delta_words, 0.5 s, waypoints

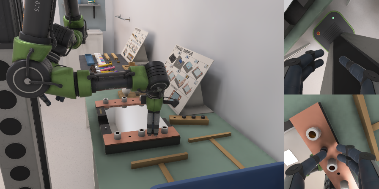R 51 437 756, 0 100 1, -8 1 -100, 21, tips 0 -19 145, 12 19 147, -12 19 146. L -320 354 815, 4 100 1, -54 3 -84, 33, tips 0 25 145, 12 -24 147, -12 -24 146. Base. Camera 505, 1 37 93, 100 -3 0

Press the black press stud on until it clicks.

R left 1 down 5 tipaway 0 open 1t500498501i500500500m500500500 L left 1 tipaway 0 close 1t500500500i500499500m500500500 B500500500
